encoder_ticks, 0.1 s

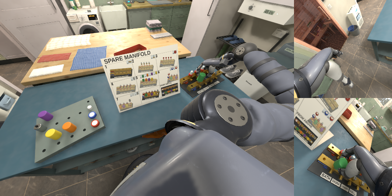R joints 102 137 -93 104 97 -63 -24, 199 -656 114, 0 0 -100, 98 -20 0, 29, tips 13 25 124, 25 70 125, 6 69 125, -10 43 56, -22 42 51. L joints 58 134 -56 123 96 -53 30, 297 558 239, 0 0 -100, -88 -48 0, 96, tips 15 12 123, 21 -106 124, 4 -106 125, -13 -107 122, -28 -104 102. Torso joints 682. Base. Head -45 52. Camera 103 -53 526, 43 -43 -79, -71 -70 0
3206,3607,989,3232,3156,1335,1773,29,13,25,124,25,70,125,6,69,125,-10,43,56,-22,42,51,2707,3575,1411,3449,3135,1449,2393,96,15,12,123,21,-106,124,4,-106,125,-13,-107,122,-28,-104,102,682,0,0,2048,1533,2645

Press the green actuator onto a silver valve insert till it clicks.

3209,3608,976,3231,3152,1344,1770,15,19,65,106,21,47,117,5,49,117,-10,43,56,-21,41,51,2707,3574,1411,3449,3135,1449,2393,96,15,12,123,21,-106,124,4,-106,125,-12,-107,122,-28,-104,102,682,0,0,2048,1533,2645
